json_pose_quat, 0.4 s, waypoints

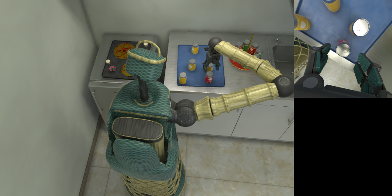R 533 -343 155, -1 0 -100, 40 -92 0, 72. Base. Camera -691 -262 1602, 52 18 -83, 21 -98 -8
{"arm": {"position": [0.533, -0.343, 0.155], "rotation": [0.000, 0.979, 0.206, -0.005], "gripper": 0.072}, "base": [0.000, 0.000, 0.000]}

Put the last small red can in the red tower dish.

{"arm": {"position": [0.534, -0.345, 0.087], "rotation": [0.002, 0.978, 0.210, -0.002]}}
